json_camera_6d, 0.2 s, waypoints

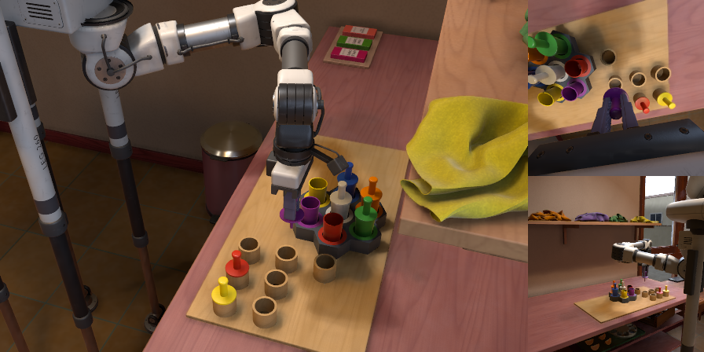R 51 60 1075, 1 79 62, -31 59 -74, 16. Base. Camera 888, 0 -78 -62
{"arm": {"position": [0.051, 0.060, 1.075], "rotation": [0.950, 0.188, -0.248, -0.312, 0.590, -0.745], "gripper": 0.016}, "base": [0.000, 0.000, 0.000]}

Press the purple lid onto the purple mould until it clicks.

{"arm": {"position": [0.074, 0.026, 1.120], "rotation": [0.950, 0.191, -0.247, -0.312, 0.593, -0.742], "gripper": 0.014}, "base": [0.000, 0.000, 0.000]}
